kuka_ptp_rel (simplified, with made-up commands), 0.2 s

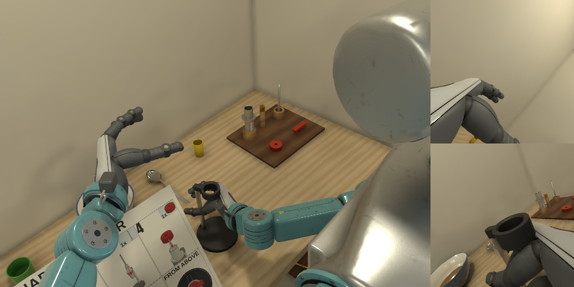R joints 24 4 -58 84 -50 -65 156, 539 6 111, 78 50 -37, 54 -84 0, 44, tips 15 17 125, 24 76 126, 7 76 125. L joints 73 70 -71 125 129 -2 38, 449 111 456, -3 -100 -5, -99 3 -12, 96, tips 15 10 124, 24 -101 125, 6 -104 125. Torso joints 403. Base. Camera -16 375 857, 58 -49 -65, -71 -70 -10

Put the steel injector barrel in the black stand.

R: PTP_REL {A1 -1.34, A2 1.40, A3 -0.04, A4 3.23, A5 0.01, A6 -0.99, A7 -1.03}
R: GRIP(49.9)
L: PTP_REL {A1 16.52, A2 -1.41, A3 -18.91, A4 1.71, A5 11.26, A6 8.49, A7 -8.66}
L: GRIP(75.6)
L: SET_thumb({thumb_x 0.1, thumb_y -7.4, thumb_z 0.1})
L: SET_index({index_x -0.1, index_y 6.5, index_z 0.3})
L: SET_middle({middle_x 0.0, middle_y 6.9, middle_z 0.0})
